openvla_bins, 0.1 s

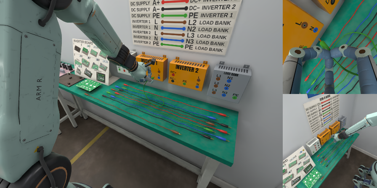R 47 -80 739, 56 33 76, -30 94 -18, 0, tips 0 -6 131, 8 4 133, -9 3 133. Camera 519, -6 -81 -58

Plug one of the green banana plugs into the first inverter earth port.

120 124 137 126 122 120 5 128 128 128 128 128 128 128 128 128
